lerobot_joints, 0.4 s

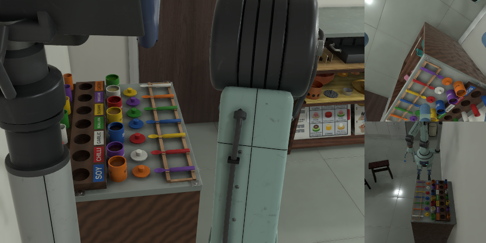R joints 22 -2 102 4 71 -113, 364 -137 285, 0 0 -100, 0 100 0, 142, tips 0 -82 147, 71 41 147, -71 41 147. Torso joints 224. Base. Camera -308 137 776, 81 -15 -57, -16 -99 4
{"j1.pos": 21.7, "j2.pos": -2.3, "j3.pos": 102.1, "j4.pos": 3.8, "j5.pos": 71.0, "j6.pos": -112.6, "grip.pos": 100, "thumb_x.pos": 0.0, "thumb_y.pos": -81.8, "thumb_z.pos": 146.7, "index_x.pos": 70.7, "index_y.pos": 40.7, "index_z.pos": 146.7, "middle_x.pos": -70.7, "middle_y.pos": 40.7, "middle_z.pos": 146.8, "t1.pos": 223.7, "forward.pos": 0.0, "left.pos": 0.0, "turn_left.pos": 0.0}

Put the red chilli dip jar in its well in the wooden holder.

{"j1.pos": 21.6, "j2.pos": -2.2, "j3.pos": 102.0, "j4.pos": 3.8, "j5.pos": 71.0, "j6.pos": -112.6, "grip.pos": 100, "thumb_x.pos": 0.0, "thumb_y.pos": -81.8, "thumb_z.pos": 146.7, "index_x.pos": 70.7, "index_y.pos": 40.7, "index_z.pos": 146.8, "middle_x.pos": -70.7, "middle_y.pos": 40.7, "middle_z.pos": 146.8, "t1.pos": 223.7, "forward.pos": 6.2, "left.pos": -16.8, "turn_left.pos": 1.8}
